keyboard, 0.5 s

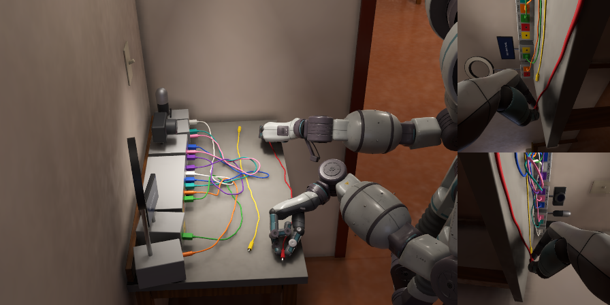R 104 1053 1630, -19 52 83, -98 -17 -12, 0, tips 20 45 153, 24 72 155, 9 55 79. L 109 1055 1052, -18 53 -83, 98 17 -10, 0, tips 19 -44 153, 24 -70 155, 8 -55 79. Base. Camera 1084, -2 57 82, 100 4 0

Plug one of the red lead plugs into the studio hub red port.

R> a18 r30 s36 k3 q7 l6 middle 0 -1 3 L> a13 r27 w3 i2 e5 l3 thumb -1 1 0 middle 0 0 1
